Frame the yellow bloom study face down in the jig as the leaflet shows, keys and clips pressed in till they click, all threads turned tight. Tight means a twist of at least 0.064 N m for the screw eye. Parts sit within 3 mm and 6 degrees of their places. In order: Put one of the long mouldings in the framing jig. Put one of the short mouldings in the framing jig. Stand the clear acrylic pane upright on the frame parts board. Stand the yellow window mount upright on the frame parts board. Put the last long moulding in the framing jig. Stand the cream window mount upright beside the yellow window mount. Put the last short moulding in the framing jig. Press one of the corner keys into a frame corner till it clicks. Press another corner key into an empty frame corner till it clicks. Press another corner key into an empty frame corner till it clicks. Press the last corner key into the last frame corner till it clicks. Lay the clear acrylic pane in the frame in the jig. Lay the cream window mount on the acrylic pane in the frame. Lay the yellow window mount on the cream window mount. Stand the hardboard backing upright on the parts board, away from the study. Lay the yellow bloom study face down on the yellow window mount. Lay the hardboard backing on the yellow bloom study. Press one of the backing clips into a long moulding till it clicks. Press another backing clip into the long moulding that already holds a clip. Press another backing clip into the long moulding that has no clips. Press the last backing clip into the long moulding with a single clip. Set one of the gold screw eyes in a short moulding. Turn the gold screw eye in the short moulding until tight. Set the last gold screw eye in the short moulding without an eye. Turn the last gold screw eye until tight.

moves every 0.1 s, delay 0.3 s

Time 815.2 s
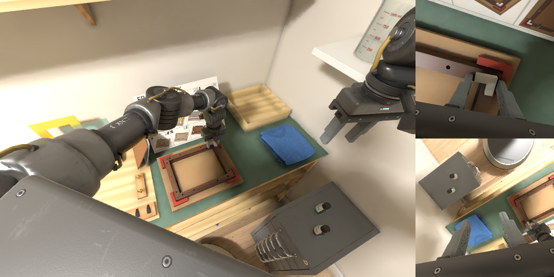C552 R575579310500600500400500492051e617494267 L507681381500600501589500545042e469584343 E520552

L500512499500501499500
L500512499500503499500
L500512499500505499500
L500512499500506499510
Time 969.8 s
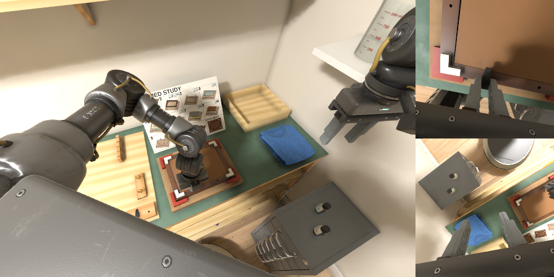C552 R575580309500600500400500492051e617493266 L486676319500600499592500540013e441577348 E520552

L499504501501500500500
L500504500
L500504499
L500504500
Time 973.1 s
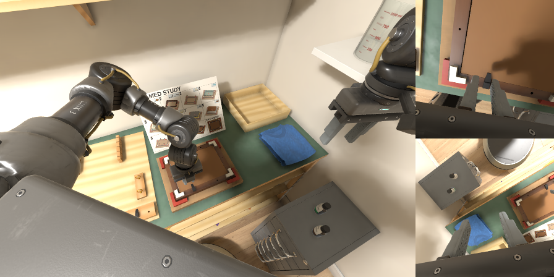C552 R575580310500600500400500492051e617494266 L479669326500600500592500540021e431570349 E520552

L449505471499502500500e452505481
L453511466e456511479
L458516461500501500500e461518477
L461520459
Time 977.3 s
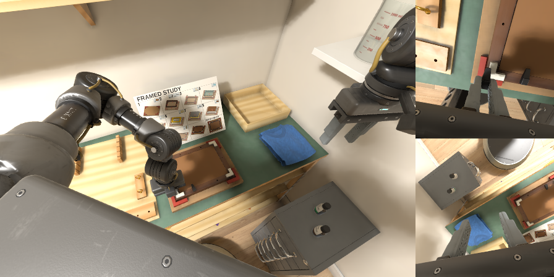C552 R575580310500600500400500492051e617493266 L469671313500600500593500537013e425577347 E520552

L554502524
L551506523501499499500
L543513519501499500500
L533517514
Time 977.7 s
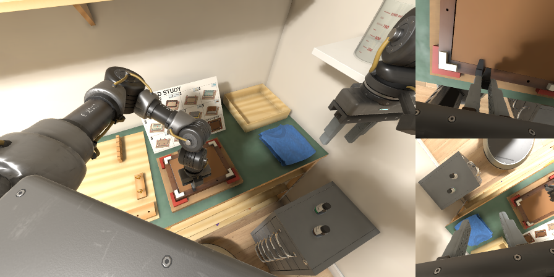C552 R575580309500600500400500492051e617494266 L492671322500600499592501539013e444574349 E520552

L518513508
hold
hold
hold
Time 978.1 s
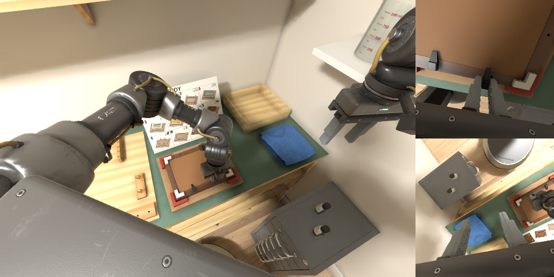C552 R575580309500600500400500492051e617494266 L510675330499600500591501540013e459577346 E520552

hold
hold
hold
L500502500
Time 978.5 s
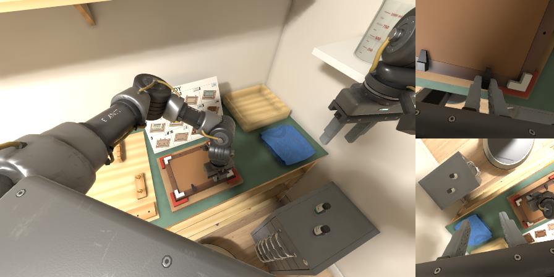C552 R575580310500600500400500492051e617494266 L511677331500600500592500540013e461578346 E520552

L500504500
L500506500
L500505500
L500504500
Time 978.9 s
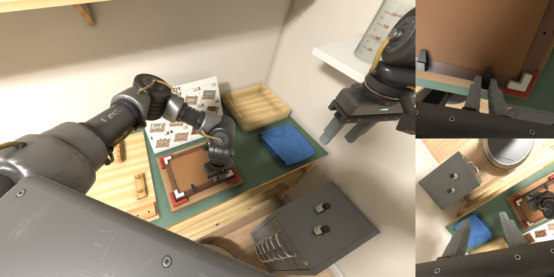C552 R575580309500600500400500492051e617494266 L511677331500600500591500540013e460578346 E520552

L500503500
L500504500500500500500
L500504500
L500505500
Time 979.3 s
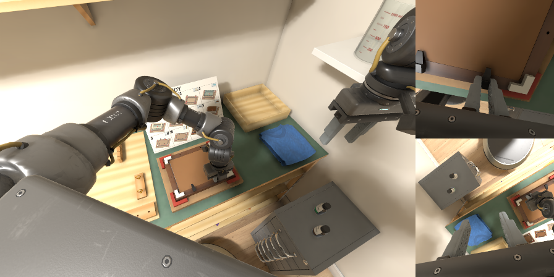C552 R575580309500600500400500492051e617494266 L511679331500600500592500540013e461579345 E520552

L500506500
L500507500
L500509500
L500510500
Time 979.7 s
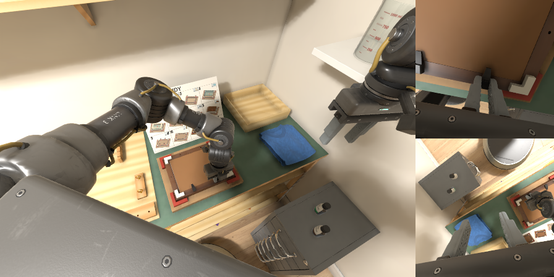C552 R575580310500600500400500492051e617494266 L511680331500600500592500540013e461580345 E520552

L500510500
L500500501
hold
hold
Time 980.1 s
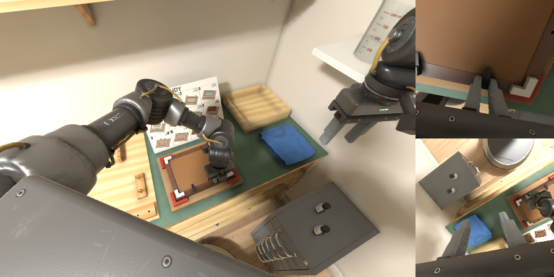C552 R575580310500600500400500492051e617494266 L511681331500600500592500540013e461581345 E520552

hold
hold
hold
L500501500500500500510
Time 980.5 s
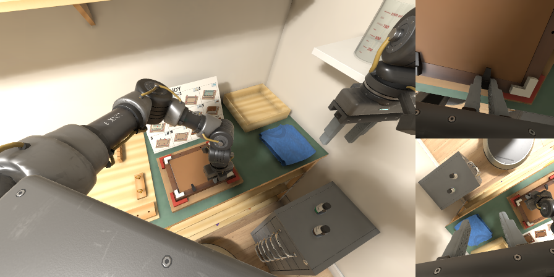C552 R575580309500600500400500492051e617494266 L511681331500600500592500540013e461581345 E520552

L500501500500500500508
hold
hold
L500500500
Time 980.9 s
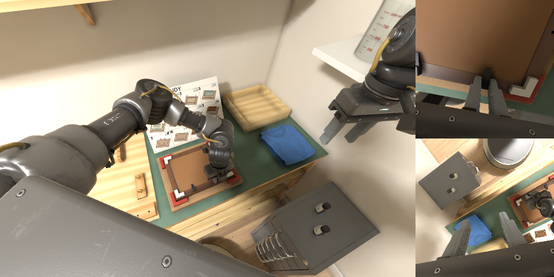C552 R575580310500600500400500492051e617494266 L511681331500600500592500540013e461581345 E520552

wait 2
L500496500
L499490501
L494482502
L486476504
L472474508
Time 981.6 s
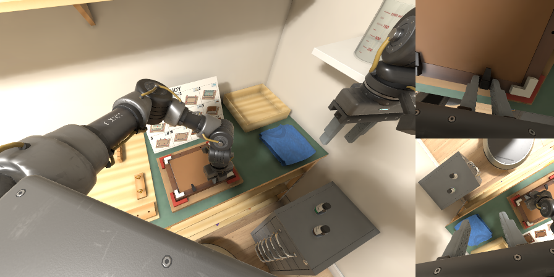C552 R575580309500600500400500492051e617494266 L511681331500600500592500540021e461581345 E520552

L459474512500500500507
L449479508500501500500
L444485501e446484504
L442491491
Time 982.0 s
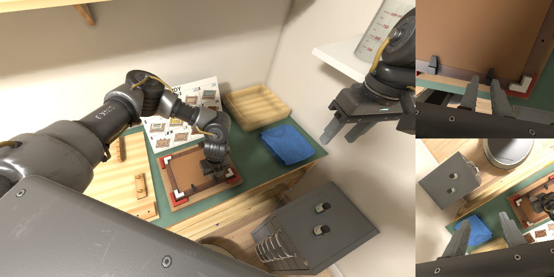C552 R575580310500600500400500492051e617494266 L506672333500600500592500540021e454575348 E520552

L442496482499502500500
L441499476
L441501474500502501500
L444503472
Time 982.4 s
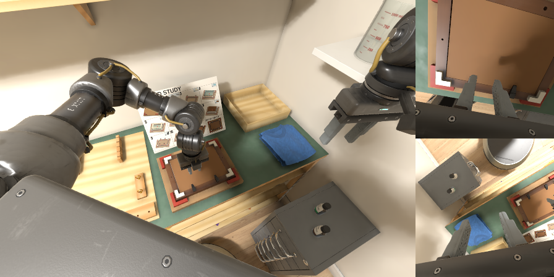C552 R575580309500600500400500492051e617494266 L481665333500600500592499539028e427568349 E520552

L446506470500501500500
L448511466e450507476
L451515462e453510473
L453517460500501501500e453514469
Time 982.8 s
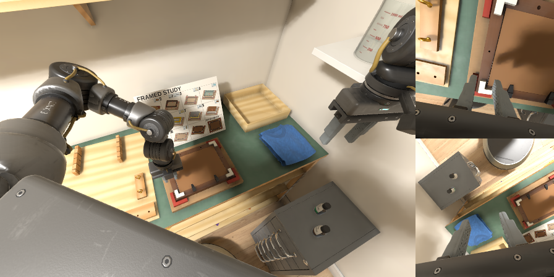C552 R575580309500600500400500492051e617494266 L461665324500600500593500537028e410569344 E520552

L453517460e449514461
L454518460e447509455
L456519462e449503452
L464521470e459501457
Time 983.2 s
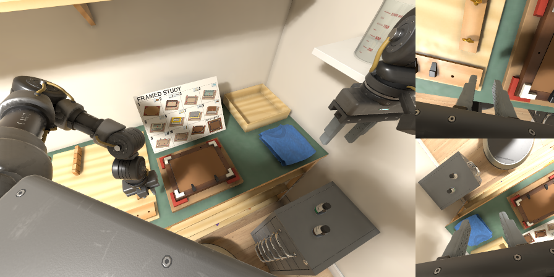C552 R575580309500600500400500492051e617494266 L441671309500600500593500536028e390574334 E520552

L473522478e471501467
L486514489e485500482
L495505496
hold
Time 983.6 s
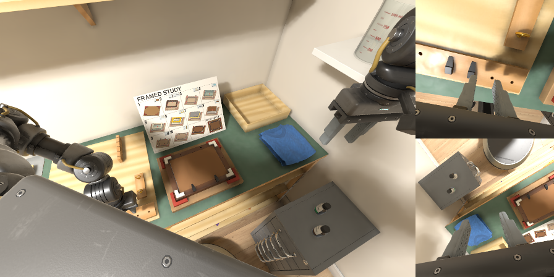C552 R575580310500600500400500492051e617494266 L423679294499600500593501536028e372576316 E520552

L501500500
hold
L500503500500500499500
L499508500
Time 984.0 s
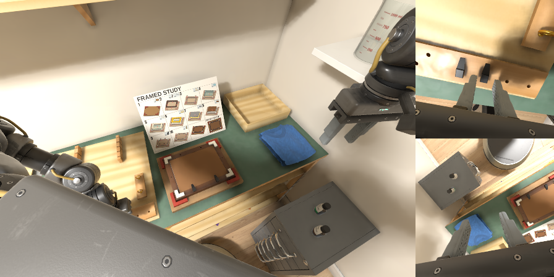C552 R575580309500600500400500492051e617494266 L419683291499600500593501536028e368577311 E520552

L499511501
L500511500
L501509500
hold
